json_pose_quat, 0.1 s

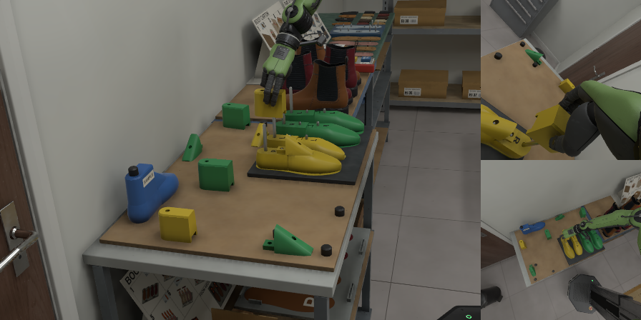R 447 -519 231, 15 -24 -96, 87 50 2, 34, tips 15 22 124, 25 71 125, 7 72 125, -10 43 56. Base. Camera 1468 648 746, -56 -72 -41, -77 63 -7
{"arm": {"position": [0.447, -0.519, 0.231], "rotation": [0.129, 0.498, 0.855, -0.065], "gripper": 0.034, "thumb": [0.015, 0.022, 0.124], "index": [0.025, 0.071, 0.125], "middle": [0.007, 0.072, 0.125], "ring": [-0.010, 0.043, 0.056]}, "base": [0.000, 0.000, 0.000]}

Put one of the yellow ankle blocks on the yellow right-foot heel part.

{"arm": {"position": [0.446, -0.520, 0.204], "gripper": 0.019, "thumb": [0.020, 0.066, 0.104], "index": [0.021, 0.047, 0.118], "middle": [0.005, 0.049, 0.116], "ring": [-0.010, 0.042, 0.056]}}
